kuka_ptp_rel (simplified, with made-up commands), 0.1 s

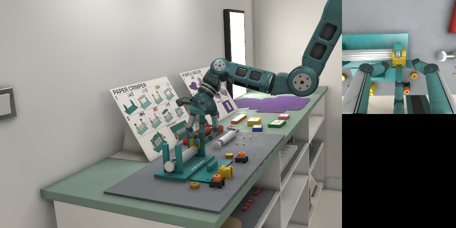R joints 21 18 89 31 -78 127, 526 -113 946, 6 -3 -100, -85 -53 -4, 23, tips 0 -23 152, 21 12 152, -10 6 148. Torso joints 812. Base. Camera 560 1089 1277, 6 -98 -19, -100 -4 -7

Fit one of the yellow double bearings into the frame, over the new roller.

PTP_REL {A1 0.00, A2 0.01, A3 -0.24, A4 0.03, A5 0.19, A6 -0.12}
GRIP(7.6)
